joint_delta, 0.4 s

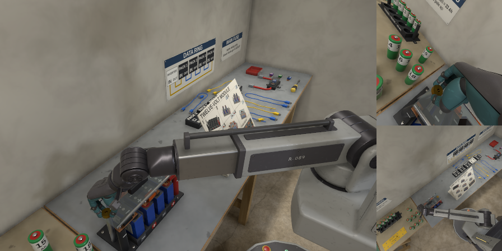R joints -44 90 127 -18 -58 31, 587 471 151, 0 0 -100, 95 32 0, 18, tips 15 30 122, 26 62 122, 5 63 122, -8 29 70, -16 30 60. Torso joints 698. Base. Camera 128 723 762, 46 -69 -55, -83 -55 0

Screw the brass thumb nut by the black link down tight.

R463500526364384786486t502526489i496488496m501488495r500499496l500501498 B500500500
